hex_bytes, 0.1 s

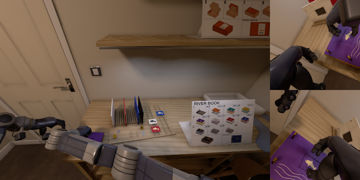R -318 599 318, 3 100 -2, 5 2 100, 42, tips 15 18 124, 24 76 125, 6 75 125, -10 40 66, -21 39 59. L -484 548 332, 1 100 0, -61 1 -80, 63, tips 15 -8 124, 23 -86 126, 7 -86 125, -10 -40 66, -21 -39 59. Base. Camera 665, 0 57 82, 100 0 0

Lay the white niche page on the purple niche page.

76C8367A980785181B9E07FF8487FD8007BF8008007BE7FF8008008008008008008477597848077DE87266D7FF7B480080183A7FF800842800800800800800800800800800800
